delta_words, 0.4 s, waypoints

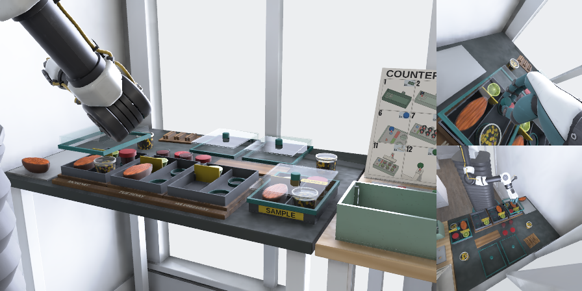R -306 304 1229, 0 100 0, 22 0 97, 14, tips 15 33 124, 23 63 125, 5 61 124, -10 43 56, -22 42 51. Base. Camera 439, -1 28 96, 100 2 0

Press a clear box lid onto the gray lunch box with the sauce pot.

R down 2 away 4 tipaway 0 close 14t501514495i499492498m500494497r500500500l500500500 B490508500
